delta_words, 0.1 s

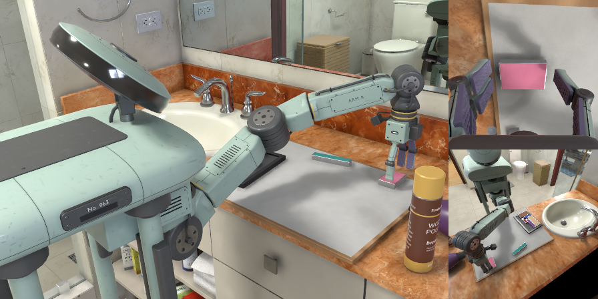R 432 616 1158, 0 100 0, -69 0 -73, 81. Base. Camera 673, -2 42 91, 100 6 0

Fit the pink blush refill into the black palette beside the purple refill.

R right 0 tipaway 0 B500500500
